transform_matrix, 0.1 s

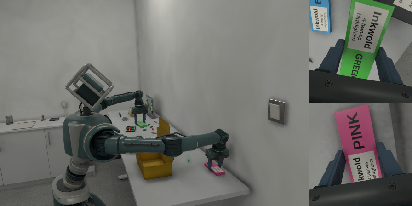R 611 -329 22, 11 34 -93, 98 -22 4, 51. L 461 297 154, 0 0 -100, -100 9 0, 51. Base. Camera -214 -1263 615, 45 87 -18, 88 -46 -5
right matrix: 0.190 0.976 0.110 0.611 0.914 -0.217 0.343 -0.329 0.358 0.035 -0.933 0.022; gripper: 0.051
left matrix: -0.092 -0.996 0.004 0.461 -0.996 0.092 -0.001 0.297 0.001 -0.004 -1.000 0.154; gripper: 0.051
base: 0.000 0.000 0.000

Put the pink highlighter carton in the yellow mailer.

right matrix: 0.191 0.975 0.111 0.607 0.914 -0.218 0.343 -0.328 0.358 0.036 -0.933 0.046; gripper: 0.050
left matrix: -0.092 -0.996 0.004 0.461 -0.996 0.092 -0.001 0.297 0.001 -0.004 -1.000 0.155; gripper: 0.050
